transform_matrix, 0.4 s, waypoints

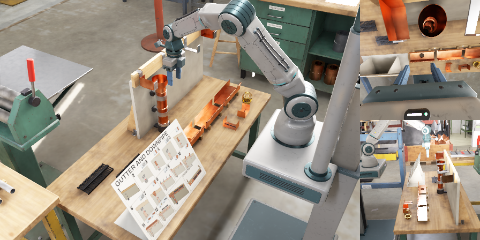R 603 -7 368, 2 3 -100, 0 -100 -3, 55. Base. Camera -133 1072 1211, 43 -64 -64, -85 -53 -4
matrix: 1.000 0.005 0.023 0.603 0.004 -1.000 0.028 -0.007 0.024 -0.028 -0.999 0.368; gripper: 0.055
base: 0.000 0.000 0.000

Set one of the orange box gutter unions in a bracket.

matrix: 1.000 0.006 0.013 0.512 0.006 -1.000 0.013 -0.092 0.013 -0.013 -1.000 0.278; gripper: 0.064
